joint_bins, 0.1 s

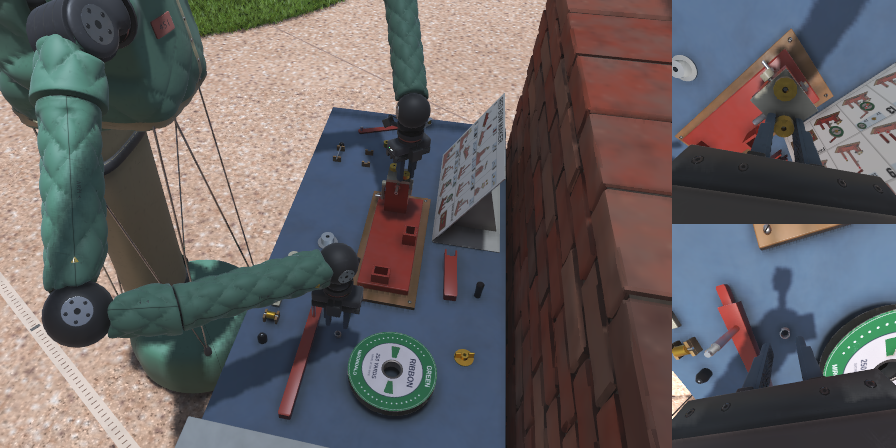R joints 23 54 -46 105 53 -83 129, 640 -381 62, 0 0 -100, 100 -1 0, 32. L joints 91 28 -123 99 85 -58 -159, 736 73 169, 0 0 -100, 78 63 0, 24. Torso joints 870. Base. Camera 800 -1126 1131, -15 70 -70, 98 22 0

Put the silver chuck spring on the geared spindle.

128 128 128 128 128 128 128 73 128 128 128 128 128 128 127 44 128 128 128 128
